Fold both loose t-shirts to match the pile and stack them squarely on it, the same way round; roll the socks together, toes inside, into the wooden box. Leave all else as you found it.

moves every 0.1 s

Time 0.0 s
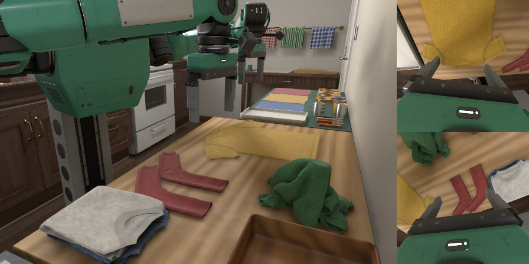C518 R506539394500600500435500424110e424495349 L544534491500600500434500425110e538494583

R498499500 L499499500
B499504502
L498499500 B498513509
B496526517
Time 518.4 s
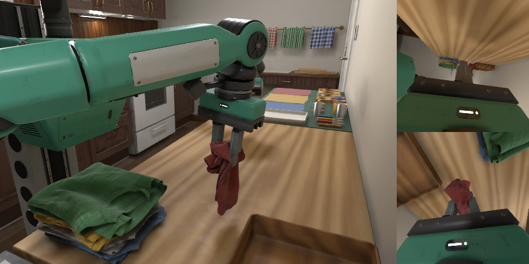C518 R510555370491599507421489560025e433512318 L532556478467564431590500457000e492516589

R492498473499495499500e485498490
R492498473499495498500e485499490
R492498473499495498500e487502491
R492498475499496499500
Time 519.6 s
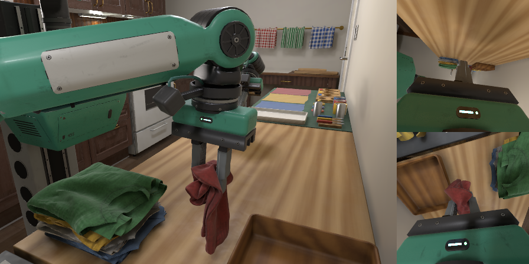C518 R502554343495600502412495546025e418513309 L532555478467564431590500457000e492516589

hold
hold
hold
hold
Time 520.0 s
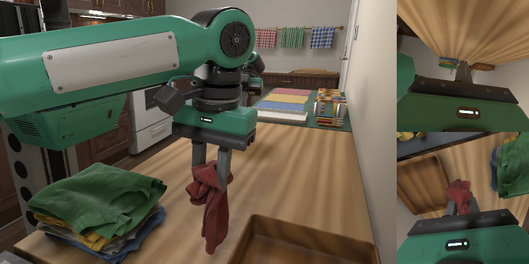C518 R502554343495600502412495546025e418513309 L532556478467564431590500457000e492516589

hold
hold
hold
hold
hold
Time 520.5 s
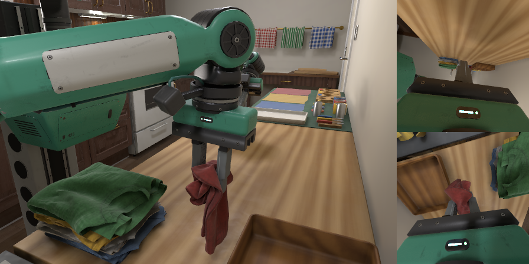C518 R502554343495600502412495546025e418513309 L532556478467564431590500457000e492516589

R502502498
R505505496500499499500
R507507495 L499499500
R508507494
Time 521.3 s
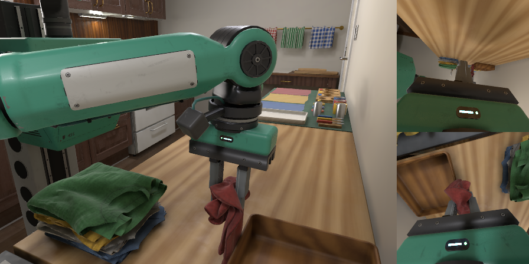C518 R509560339496600502411496545025e422515311 L532555478467564431590500457000e492516589

R513507491499499499500
R514507491499499498500
R515507491499499498500
R516506490499500498500
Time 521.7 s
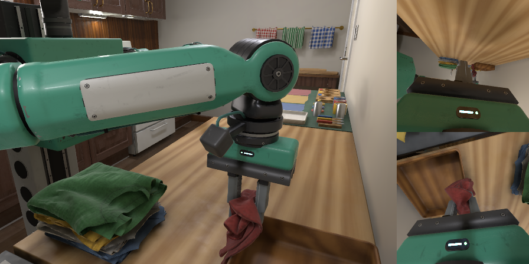C518 R516563335498600501410497544025e426517313 L532555478467564431590500457000e492516589

R517506490499500498500
R517506490498499497500
R516506490498499497500
R515506491499500497500
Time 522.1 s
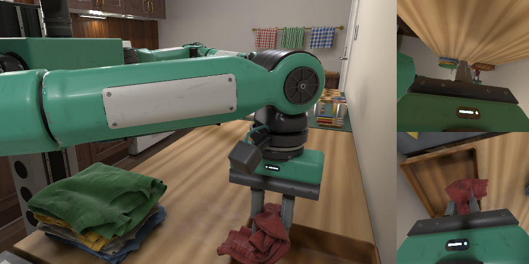C518 R524566331501600499410501543025e431518316 L532556478467564431590500457000e492516589

R514508492499500496500
R513509493498500496500
R512510493498500496500
R511510493498500496500
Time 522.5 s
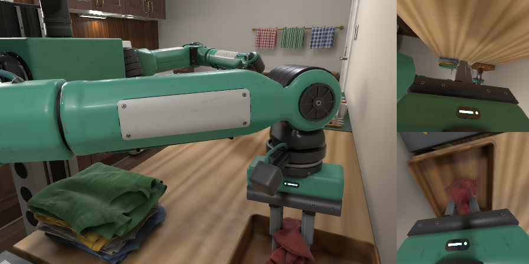C518 R530570328505600497410506543025e434520318 L532556478467564431590500457000e492516589

R510510493498500496500
R509510495498500496500
R508509496498500496500
R507508496498500496500
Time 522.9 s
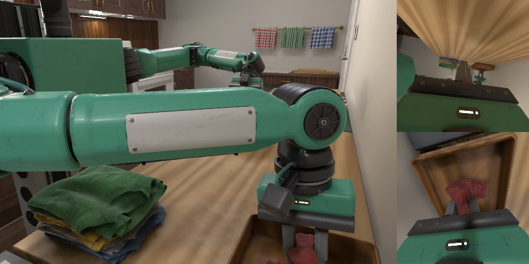C518 R535575325511599494410512543025e435522319 L532556478467564431590500457000e492516589

R506506496498500496500
R504505496498500496500
R503504497499500496500
R503503498499500496500
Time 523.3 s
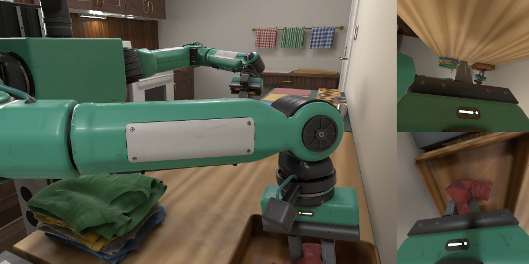C518 R538578324517598492411519542025e435524319 L532556478467564431590500457000e492516589

R502502498498500496500
R501502499498500497500
R500501500
hold
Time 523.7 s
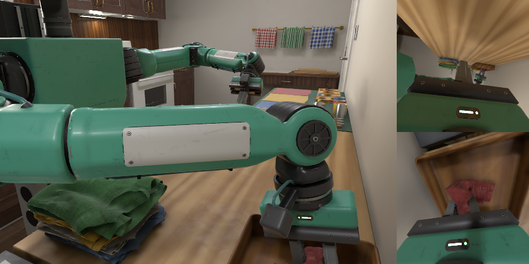C518 R539579323521597489412524542025e434525318 L532555478467564431590500457000e492516589

hold
hold
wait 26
R500499499499500496500
R502499498497500493500
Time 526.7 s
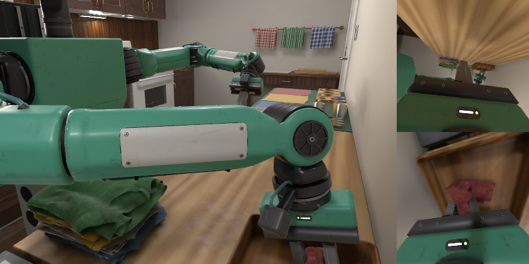C518 R540579323525596488413528541025e433525318 L532556478467564431590500457000e492516589

R502499497496500491500
R503498498495500489500
R503498498494500488500e490501493
R503498497494500488500
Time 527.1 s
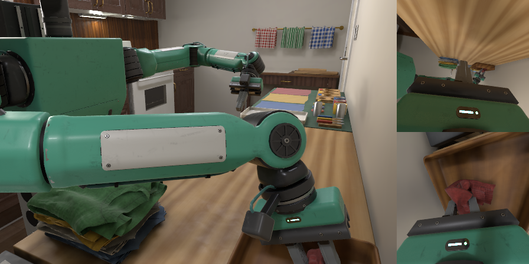C518 R542579322540589480419545538025e428525314 L532555478467564431590500457000e492516589

R504498497495500488500
R503499498495500489500
R502499498496500491500
R502499498497500492500
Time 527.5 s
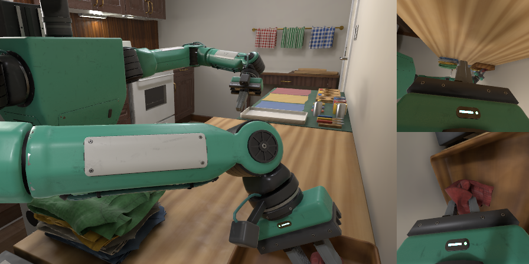C518 R543579321553581474427559535025e424527312 L532556478467564431590500457000e492515589

R500499500498500495500
R497500501499500498503
R496499501500500500500
R495499501501500502500
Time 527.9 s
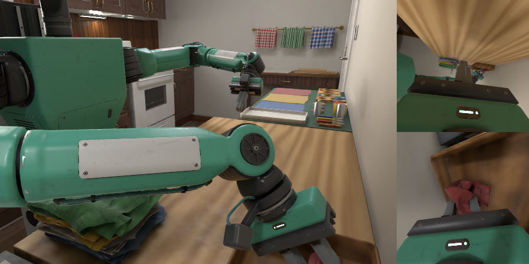C518 R543579321556579473429562534028e422528311 L532556478467564431590500457000e492515589

R495499502502500504500
R495499502502500505503
R494499503503499507500
R492499503505500509504
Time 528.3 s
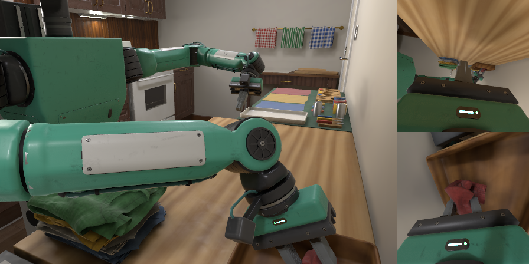C518 R540579322547585477423553536036e423527311 L532556478467564431590500457000e492515589

R492500503506500511500
R492500503506500513505
R492499504506500512500
R492498504505500511505
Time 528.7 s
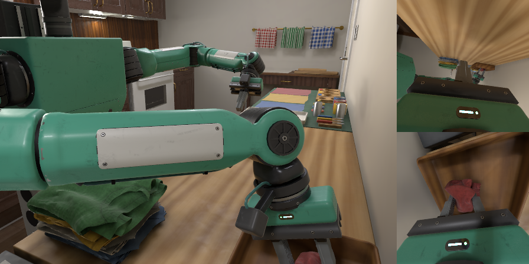C518 R538579324533593485416536540040e427525314 L532556478467564431590500457000e492515589

R492498503505500511500
R492498502505500510505
R493498503504500509500
R494498502503500508504
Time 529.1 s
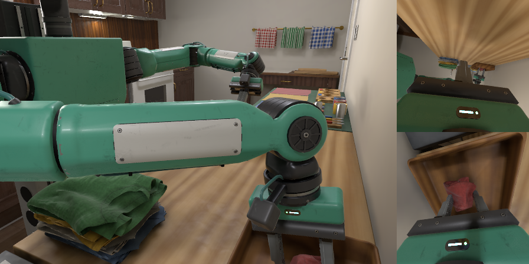C518 R535579325517598492411518542055e432524317 L532556478467564431590500457000e492515589

R495498502503500507500
R495499502503500505500
hold
R498499500500500501500
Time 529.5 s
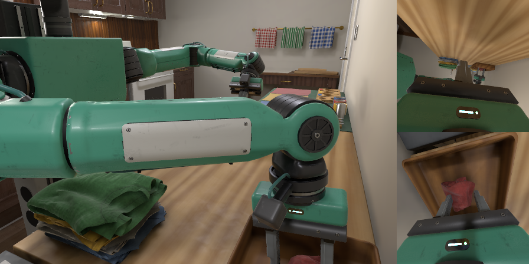C518 R533579326510599495410511543054e434523318 L532556478467564431590500457000e492515589

hold
hold
hold
R499496499
R499492499500500500503
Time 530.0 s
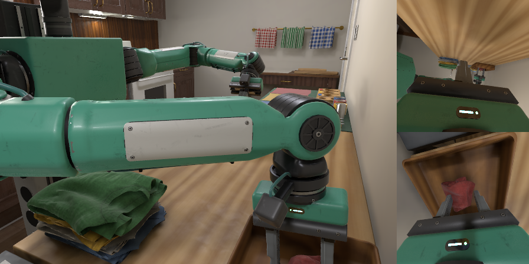C518 R533578326510599495410511542054e434523318 L532556478467564431590500457000e492515589

R498489500
R498487501
R498486500
R498485500500500500506
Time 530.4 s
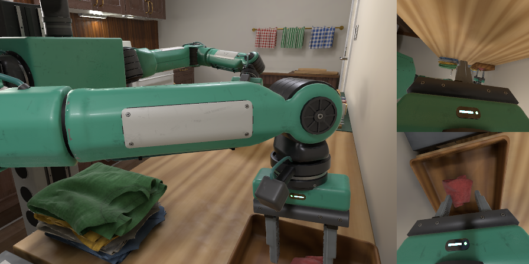C518 R533574326510599495410511542057e434520318 L532556478467564431590500457000e492515589

R496483500
R495481500501500500505
R492481500
R490482500500500500504
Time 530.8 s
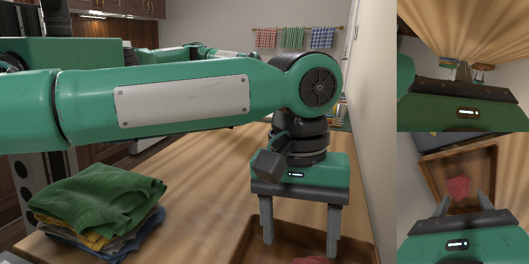C518 R532566326510599495410511542068e433517317 L532556478467564431590500457000e492515589

R488482499
R487483500500500500503
R488486500
R490488499
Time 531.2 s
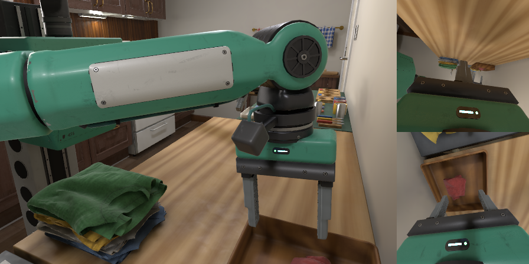C518 R527558326510599495410511542075e429514315 L532555478467564431590500457000e492515589

R494493500e499493500
R497497500e501496501
hold
hold
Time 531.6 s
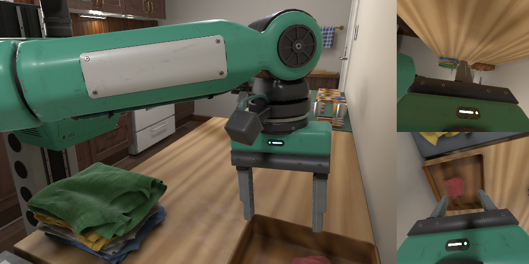C518 R525556326509599495410511542075e428512314 L532555478467564431590500457000e492516589

R494497501500500500503 L499498501500500500510
R488493504500500499507 L499497502500500500522
R484489506 L499496503
R482488506500500499505 L499495504500500500516
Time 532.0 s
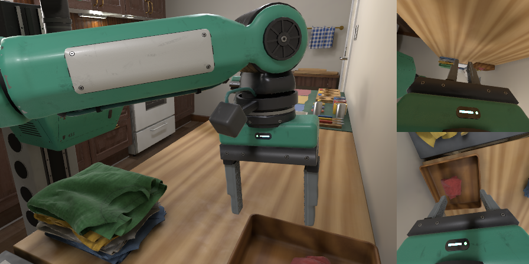C518 R522555327510599495410511542082e424512312 L532555478467564431590500457022e491516590

R481488507 L499495505
R480488508500500499505 L499495505500500500517
R478486508499500499500 L499495505
R477486508499500499506 L499495505501500500516
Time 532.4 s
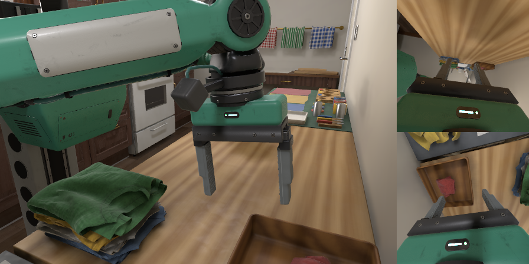C518 R513548331512599494410513542092e417510309 L533553481467564430590500457056e490516591

R477486509500500499500 L500495505
R477486508500500499504 L500495505500500500516
R478486507500500499500 L500495505
R479486508500500499505 L499495505500500500513
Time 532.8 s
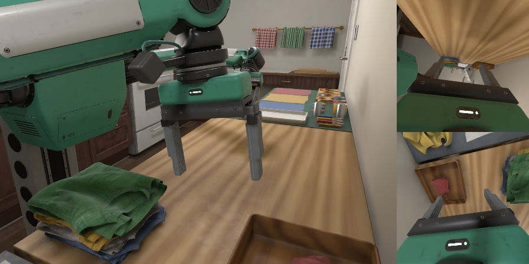C518 R504543334514599493411515542102e409508306 L533551483467564431590501457088e489516592

R481487507500500499500 L499495504
R482489507 L500496504500500499509
R484490505500500499500 L500496503
R487492504 L499496503500500500500
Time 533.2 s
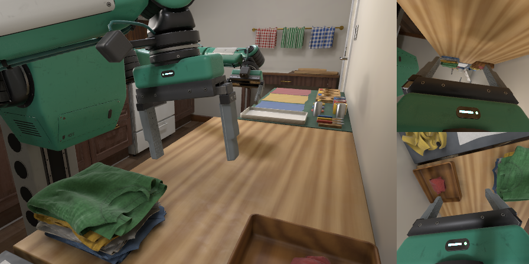C518 R495538338516598493411517542107e404507304 L533550485467564431590500457110e488517592

R492495502
R497498501
hold
hold
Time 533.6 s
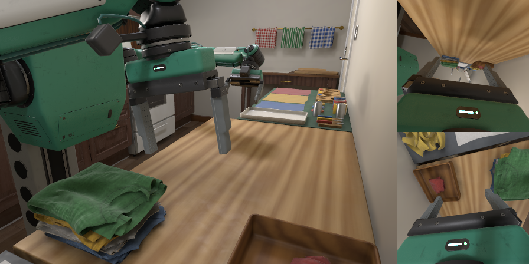C518 R494536338516598493411517542107e403506304 L533549486467564431590500457110e487517593

hold
hold
hold
hold
